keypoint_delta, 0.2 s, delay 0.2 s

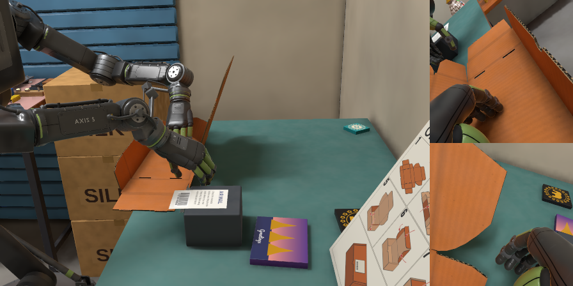R -77 453 930, 3 92 39, 99 3 -14, 48, tips 15 15 124, 21 78 126, 4 78 126, -13 79 122, -28 81 109. L -138 501 1197, 1 100 -2, 4 2 100, 85, tips 16 4 124, 21 -96 126, 4 -96 125, -12 -96 122, -27 -96 107. Base. Camera 1297, -2 38 93, 100 5 0

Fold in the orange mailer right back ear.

R489515521505500500496500501t500500500i500500500m500500500r500501500l500501500 L500511502497501484498500515t496491500m499499501r500500500l500500500 B500500500
